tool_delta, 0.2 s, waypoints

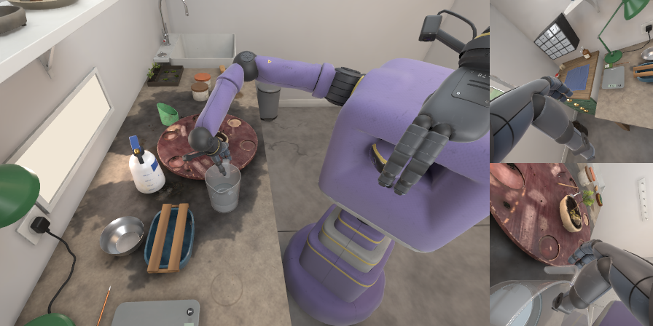R -62 620 608, 38 92 -13, 7 11 99, 63, tips 17 1 106, 26 79 107, 7 79 107. L 219 216 227, 1 100 0, 68 0 74, 83, tips 17 11 104, 26 -92 107, 7 -92 107. Camera 740, 1 71 71, 100 -1 0

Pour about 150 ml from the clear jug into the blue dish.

R500500500500500500492t500504500i500495500m500495500 L501500499500500500500
